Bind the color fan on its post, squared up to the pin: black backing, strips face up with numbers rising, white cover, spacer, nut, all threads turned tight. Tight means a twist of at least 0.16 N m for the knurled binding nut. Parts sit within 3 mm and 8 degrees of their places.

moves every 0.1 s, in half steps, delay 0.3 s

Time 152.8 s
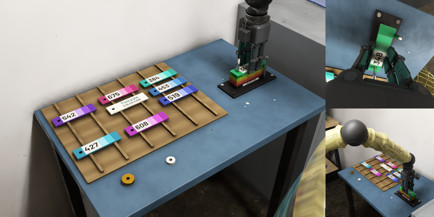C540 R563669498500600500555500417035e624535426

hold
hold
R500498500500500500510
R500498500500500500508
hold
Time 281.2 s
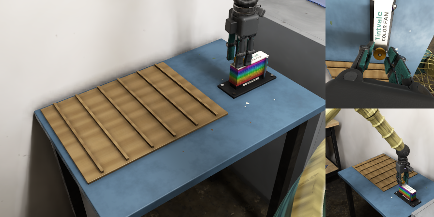C540 R553658491501600500556500417039e573507418

R501498498500384500500e582522511
R498500499499386502500
R498498499501386503500
R501498498502386501500e577534508
R499498497500386500500
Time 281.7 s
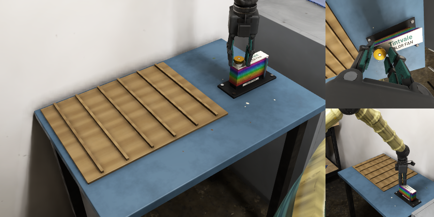C540 R553658491500600500600500502039e591510421

R498500499500386500500
R498500499501384503500e567546505
R498498499501386503500
R499498497500388500500e556546504
R497498496500390500500
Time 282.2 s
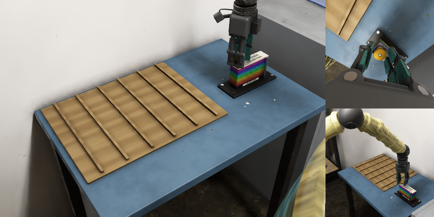C540 R553658491500600500543500590039e611520423

R498500499501392503500
R498498499501394503500e538538501
R499498497502396501500
R499500497502396501500e529536501
R498498499500396500500
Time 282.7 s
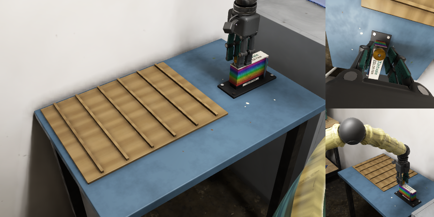C540 R553658491500600500442500582039e626532424

R500498500500396500500e524532501
R498498499502412501487
R499500497500456500500
R499498497500508500500
R496498498500558500500e492486498
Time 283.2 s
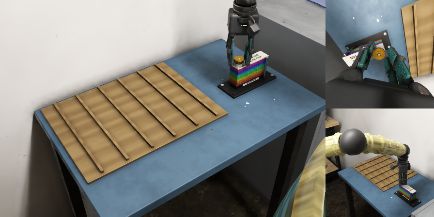C540 R553658491500600500400500497039e634541424

R496498498500590500500
R496498498500604500496e480474499
R497498496500606500500
R499498497498606499500e471466499
R499498497498608499500e469468500
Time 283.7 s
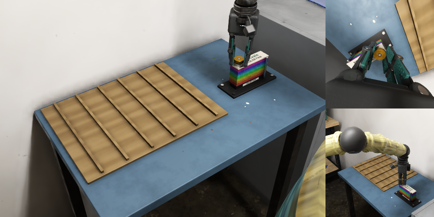C540 R553658491500600500406500534029e632540424

R496500498499608497500
R496500498499606497500e455462500
R498500499499606497500
R499500497498608499500e449462499
R499500497498608499500
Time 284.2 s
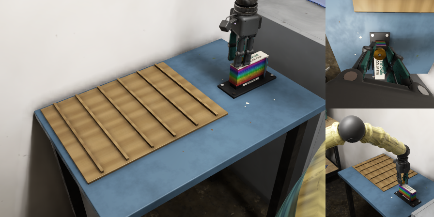C540 R553658491499600500481500598029e624530424

R499500497498606499500e441462497
R498500499499606497500
R498500499499606497500e433466495
R498500499499606497500
R499500497498606499500
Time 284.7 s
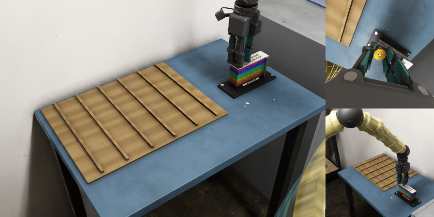C540 R553658491499600501574500568029e610519423

R499500497498608499500
R499500497499600497500e429478493
R498500499499582497500
R498500499499568497500
R498500499501562498500
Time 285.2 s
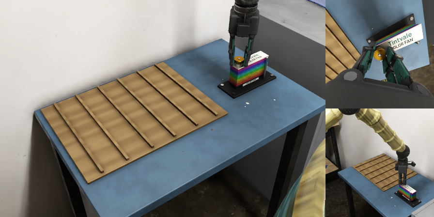C540 R553658491499600500596501473029e591510421

R498500499501562498500
R500500500498562499500
R500500500498556499500e469498495
R500500500500500500500
hold
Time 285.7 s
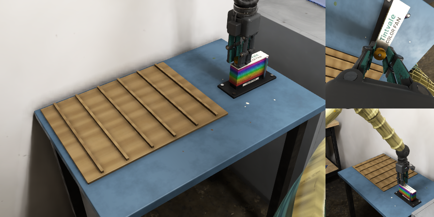C540 R553658491500600500556500417029e574507419

hold
hold
hold
R498498499500502500500
R500498500500514500500
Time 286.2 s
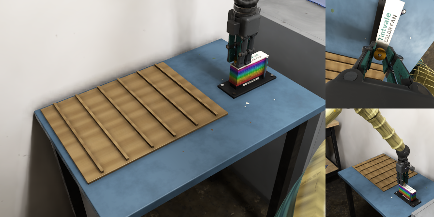C540 R553658491500600500555500417029e575507419

R500498500501530498500
R500498500501536498500
R498498499501538498500
R500498500500534500500
R500498500500528500514
